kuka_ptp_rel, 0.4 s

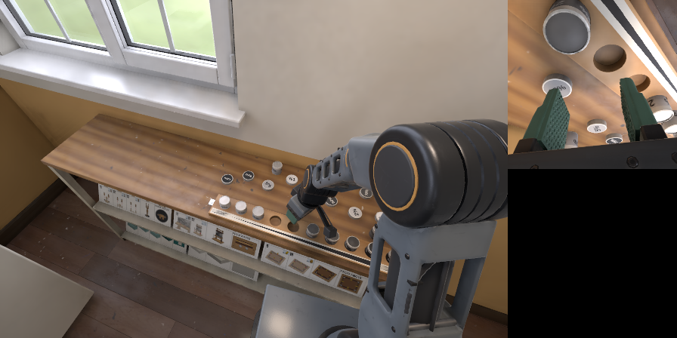R joints -20 22 129 14 22 -44, 404 146 76, 10 13 -99, -78 62 1, 54. Torso joints 455. Base. Camera 14 186 718, 62 16 -77, 25 -97 0

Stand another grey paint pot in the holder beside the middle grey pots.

PTP_REL {A1 12.17, A2 -0.95, A3 1.28, A4 -5.92, A5 1.89, A6 8.94}
